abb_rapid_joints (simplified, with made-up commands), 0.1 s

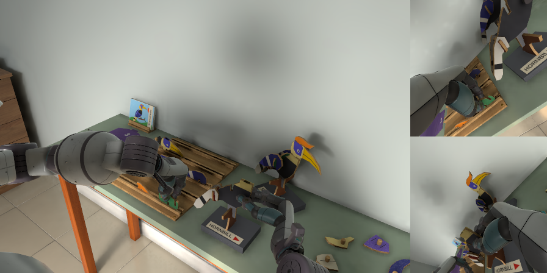R joints 39 31 -4 117 81 -43 57, 696 -135 137, 9 100 -1, 99 -9 -14, 1, tips 21 44 153, 34 64 155, 9 68 154. L joints 86 38 -63 127 25 -107 59, 657 103 51, 4 24 -97, -100 2 -3, 1, tips 22 -47 153, 33 -68 155, 9 -68 154. Torso joints 347. Base. Camera 115 -422 697, 70 51 -51, 59 -80 1
T_ROB_R: MoveAbsJ [39.3,30.7,-3.5,117.5,80.6,-43.4,57.1], v10, fine, tool0;
T_ROB_R: g_MoveTo 1.0;
T_ROB_R: Set_thumb [21.3,44.3,153.2];
T_ROB_R: Set_index [33.6,63.7,154.7];
T_ROB_R: Set_middle [8.8,67.6,154.3];
T_ROB_L: MoveAbsJ [86.5,37.8,-62.6,126.9,25.2,-106.9,59.1], v10, fine, tool0;
T_ROB_L: g_MoveTo 0.7;
T_ROB_L: Set_thumb [21.6,-46.8,153.0];
T_ROB_L: Set_index [33.5,-67.6,154.9];
T_ROB_L: Set_middle [8.6,-68.2,154.3];
Set_torso [347.0];
Set_base [0.0,0.0,0.0];

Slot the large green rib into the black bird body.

T_ROB_R: g_MoveTo 0.0;
T_ROB_R: Set_thumb [23.3,60.2,148.1];
T_ROB_R: Set_index [31.1,53.7,150.7];
T_ROB_R: Set_middle [8.1,61.7,151.3];
T_ROB_L: MoveAbsJ [86.9,37.6,-62.1,127.1,25.7,-107.7,59.1], v30, fine, tool0;
T_ROB_L: g_MoveTo 0.1;
T_ROB_L: Set_thumb [23.5,-62.3,147.8];
T_ROB_L: Set_index [31.7,-57.8,151.7];
T_ROB_L: Set_middle [8.3,-60.7,150.7];
Set_base [-0.1,0.0,0.0];
